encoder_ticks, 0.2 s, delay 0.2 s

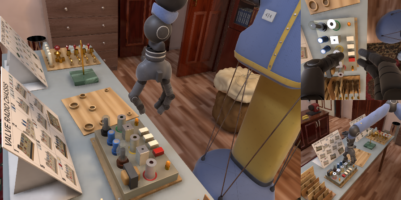R joints 111 11 -116 95 -66 18 1, 765 68 202, 0 1 -100, -99 13 0, 37, tips 0 -30 176, 15 29 178, -15 29 178. Torso joints 721. Base. Camera 1089 616 651, -42 -72 -55, -89 46 8
3307,2172,729,3132,1299,2255,2062,37,0,-30,176,15,29,178,-15,29,178,721,0,0,2048

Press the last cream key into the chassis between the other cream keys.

3316,2172,734,3129,1289,2268,2058,37,0,-30,176,15,29,178,-15,29,178,721,0,0,2048
